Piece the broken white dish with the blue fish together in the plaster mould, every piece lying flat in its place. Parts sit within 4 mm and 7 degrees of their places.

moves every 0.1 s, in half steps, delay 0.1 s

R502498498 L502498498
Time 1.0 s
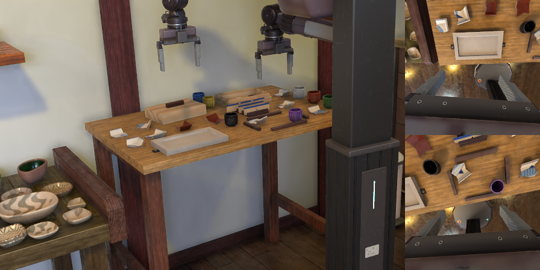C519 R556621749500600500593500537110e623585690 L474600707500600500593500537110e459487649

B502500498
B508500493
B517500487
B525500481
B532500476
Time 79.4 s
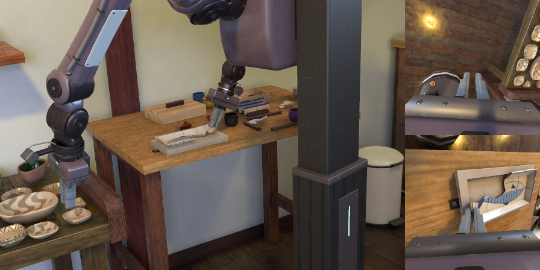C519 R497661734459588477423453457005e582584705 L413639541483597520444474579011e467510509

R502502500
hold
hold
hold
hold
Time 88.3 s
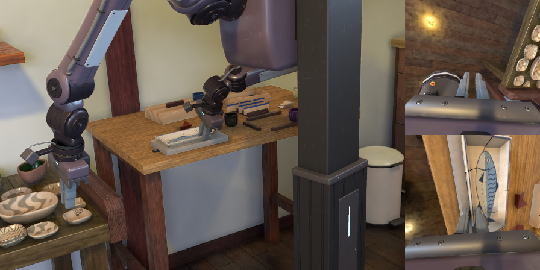C519 R489662711475587543459450576011e589593695 L413639541483597520444474579011e467511509

R508480492500500500509
R515464491
R524452493
R540452508500498500500
R552462529500496500500
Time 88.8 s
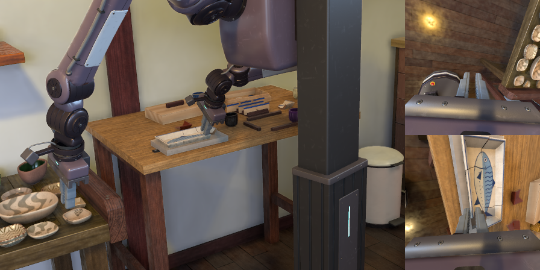C519 R492655709475587543459450576011e593593694 L413639541483597520444474579011e467510509

R559478552
R564492566500498500500
R566498572500496500500
R564500572
R564500572502498500500
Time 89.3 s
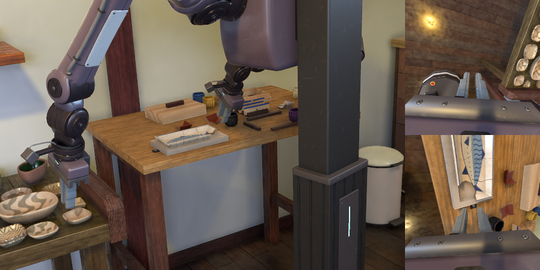C519 R508649723474587542456450575020e609589692 L414639541483597520444474579011e467511509

R566500572502496500500
R566498572
R566500572500498500500
R566500572500496500500
R566500572
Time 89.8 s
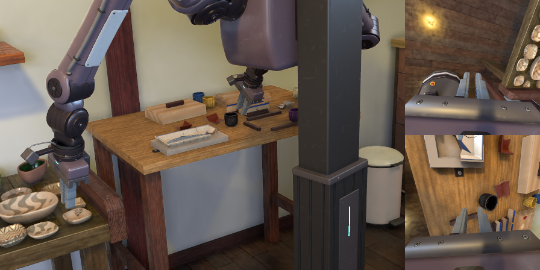C519 R526649743473586542454450573020e621577696 L414639541483597520444474579011e467511509

R566500572500498500500
R564500572500498500500
R564498572500496500500
R566498572
R566500570500498500500
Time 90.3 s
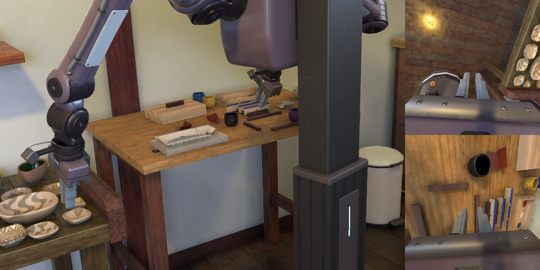C519 R544649764471587541452450572020e627566699 L414639541483597520444474579011e467511509

R564500570500498500500
R564498572500496500500
R564500570
R564500570502498498500
R562502568502496498500
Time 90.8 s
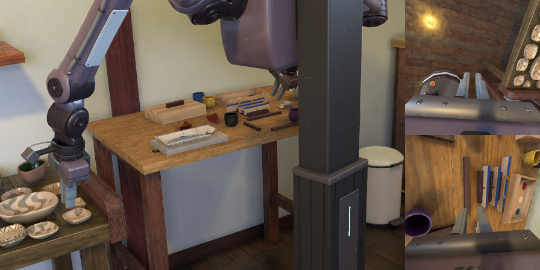C519 R562650784470587540450450571020e627562701 L414639541483597520444474579011e467511509

R556508561
R549518553500498500500
R532526534500498500500
R519528517500498500500
R510520507
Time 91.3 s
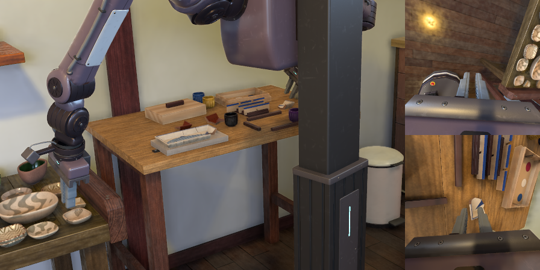C519 R576654799469587539448450569020e619566706 L414639541483597519444474579011e467511509

R504512502
hold
hold
hold
hold
hold
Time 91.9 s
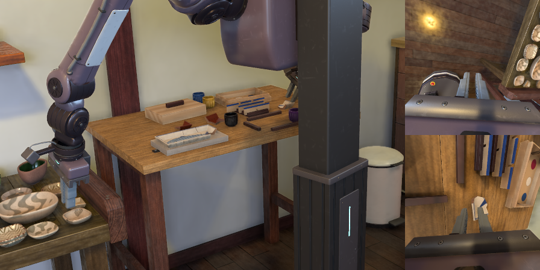C519 R577657801469587539447450569020e616568706 L414639541483597519444474579011e467511509

R500498496
hold
R500498498
R500498498500498500500
hold
R500500500
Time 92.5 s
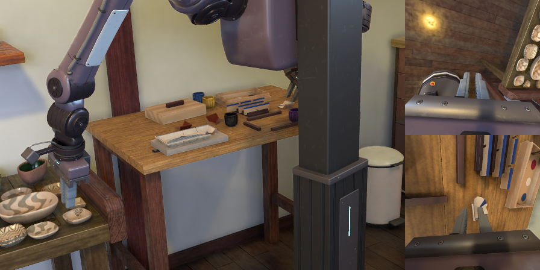C519 R577657800469587539447450568020e616568706 L414639541483597519444474579011e467511509

R501512512
R499526522502500500500
R497528522
R497526518
R497516510
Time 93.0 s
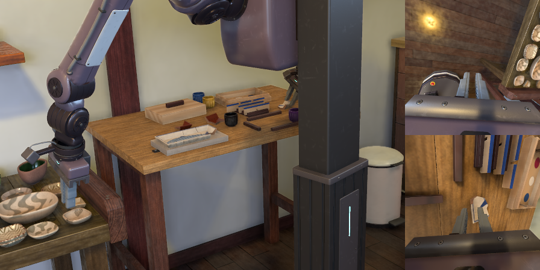C519 R576662804469586540447450568020e608570709 L414639541483597519444474579011e467511509

R500508502
R502500500
R500498498
hold
R500500498500500500480
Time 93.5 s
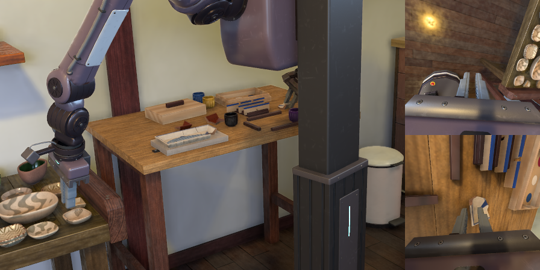C519 R576664806469586540447450568020e602571712 L414639541483597520444474579011e467511509

hold
hold
hold
hold
hold
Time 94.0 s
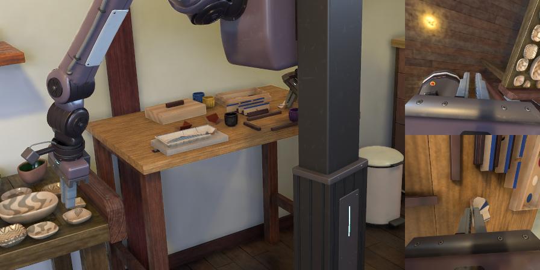C519 R576665806469586540446450568006e601571712 L414639541483597519444474579011e467511509

hold
hold
R502486498
R500470496
R498450492
R493432486500500500500
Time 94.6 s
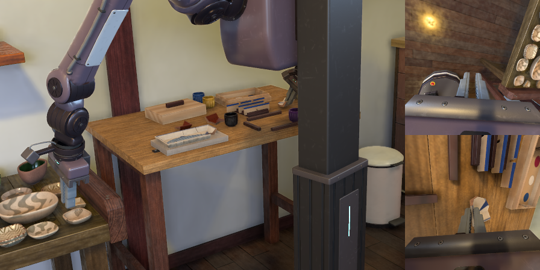C519 R576660806469586540447450568006e605570711 L414639541483597519444474579011e467511509

R478434467500502498500
R463446450498502498500
R450466437498502498500
R440486428500502498500
R438496424500502498500
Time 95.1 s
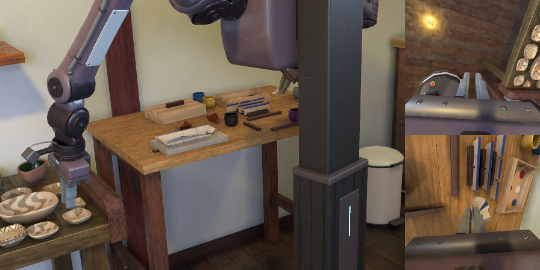C519 R566647794472587540447451569006e621564705 L414639541483597520444474579011e467511509

R441498422498502498500
R440498424498502498500
R440498424498502498500
R440500424500504498500
R441500422500504498500
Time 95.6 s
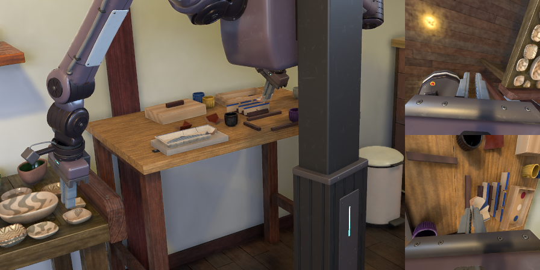C519 R549647773475588540448453571006e625564702 L414639541483597519444474579011e467511509

R441500422498502498500
R440500424498502498500
R440500424498502498500
R440498424500502498500
R442498424500504498500
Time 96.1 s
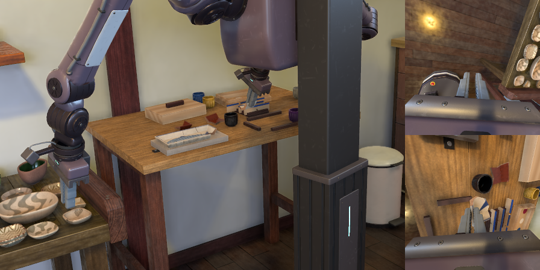C519 R531647752478589540449455573006e620572701 L414639541483597519444474579011e467511509

R442500424498504496500
R440500426
R440500424498502498500
R442500424498504498500
R444502427500504498500
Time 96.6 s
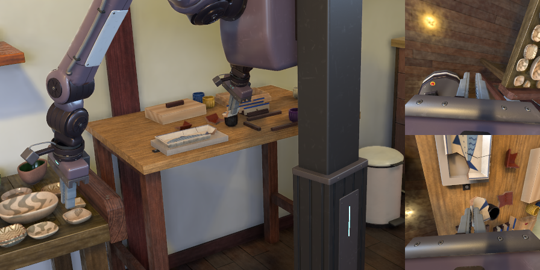C519 R514647731482590539450457575006e607585697 L413639541483597519444474579011e467511509

R450510433500504496500
R457520443
R472526462500502498500
R487530479
R497524490498502500500
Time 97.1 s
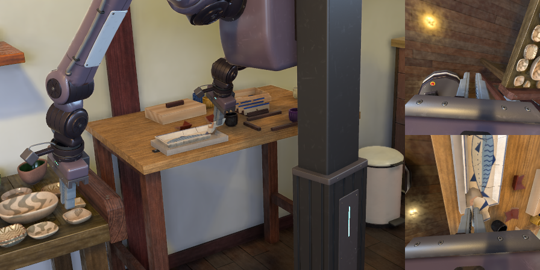C519 R502652716486591540451459577006e592594692 L413639541483597520444474579011e467511509

R502514498
R502506498
R502502500
hold
hold
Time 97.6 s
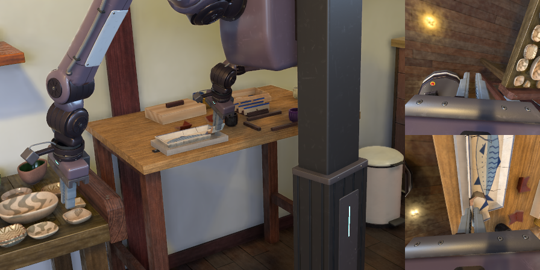C519 R501655716486591539451459577006e592594693 L413639541483597520444474579011e467510509

hold
hold
R504498500
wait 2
R500510502502502498500
R498520504504502496500
R494520504
R494516504502500500500
